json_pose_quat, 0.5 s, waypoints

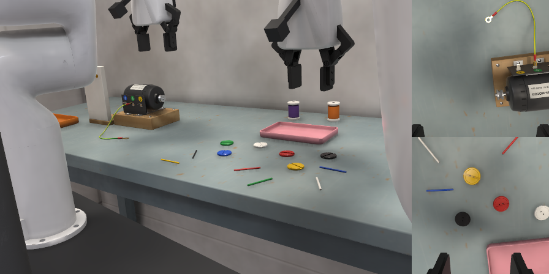R 450 81 942, 0 0 -100, 0 100 0, 53. L 433 470 998, 0 0 -100, 0 100 0, 89. Camera -162 -295 1049, 66 70 -28, 71 -70 -8
{"right": {"position": [0.450, 0.081, 0.942], "rotation": [0.000, 0.002, -1.000, 0.001], "gripper": 0.053}, "left": {"position": [0.433, 0.470, 0.998], "rotation": [0.000, 0.000, 1.000, 0.000], "gripper": 0.089}}

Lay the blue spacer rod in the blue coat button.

{"right": {"position": [0.405, 0.017, 0.868], "rotation": [0.000, 0.022, -1.000, 0.001], "gripper": 0.050}}
